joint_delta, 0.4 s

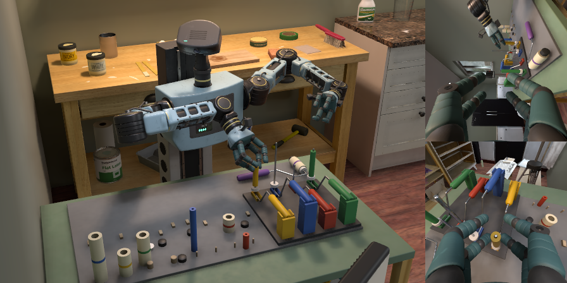R joints 114 40 -93 129 -122 82 -4, 494 -66 141, 80 10 -59, 12 -99 0, 24, tips 19 -20 131, 19 20 131, -19 13 129, -19 -15 129. L joints 72 123 -79 124 10 59 81, 363 310 177, 49 -87 -1, -2 0 -100, 34, tips 18 26 131, 19 -25 130, -19 -25 131, -19 25 131. Torso joints 510. Base. Camera 1610 -910 950, -76 46 -46, 53 85 -1

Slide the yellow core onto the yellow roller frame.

R499499485504489494512500t500500500i500500500m500488495r500513494 L500500499500500500499501t500500500i500500500m500500500r500500500 B500500500
